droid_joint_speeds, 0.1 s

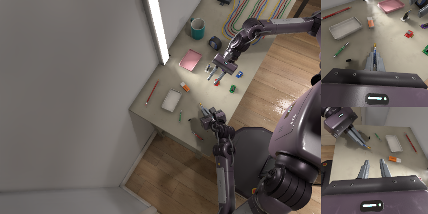R joints 30 60 -37 113 -57 7 -146, 460 -110 117, 19 75 -63, 98 -8 21, 28. L joints 9 45 -54 127 -4 -50 -139, 427 27 46, 64 -41 -65, -57 -82 -6, 6. Torso joints 727. Camera 308 355 1145, 28 -20 -94, -84 -53 -14

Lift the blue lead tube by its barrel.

[0.18, -0.26, -0.19, -0.15, -0.16, 0.01, -0.24, 0.75, 0.20, 0.24, 0.29, 0.03, -0.96, 0.54, 0.33, 1.00, 0.000]
